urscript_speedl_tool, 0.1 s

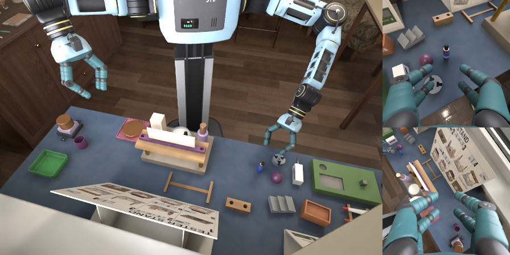R -261 389 450, 29 90 -33, -72 -2 -69, 28, tips 19 -22 131, 19 22 131, -19 22 131, -19 -22 131. L 320 714 487, -44 74 -51, -75 0 66, 48, tips 19 32 131, 19 -32 131, -19 -32 131, -19 32 131. Base. Camera 792, 0 77 63, 100 0 0

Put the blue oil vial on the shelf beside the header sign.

speedl(in_tool([0.000, 0.000, 0.000, 0.00, 0.00, 0.00]), a=5) # right
rq_move(191) # right
set_thumb([0.000, 0.000, 0.000]) # right
set_index([0.000, 0.000, 0.000]) # right
set_middle([0.000, 0.000, 0.000]) # right
set_ring([0.000, 0.000, 0.000]) # right
speedl(in_tool([0.028, 0.001, 0.108, 0.00, 0.00, 0.00]), a=5) # left
rq_move(168) # left
set_thumb([0.000, 0.000, 0.000]) # left
set_index([0.000, 0.000, 0.000]) # left
set_middle([0.000, 0.000, 0.000]) # left
set_ring([0.000, 0.000, 0.000]) # left
set_base([0.000, 0.000, 0.00])
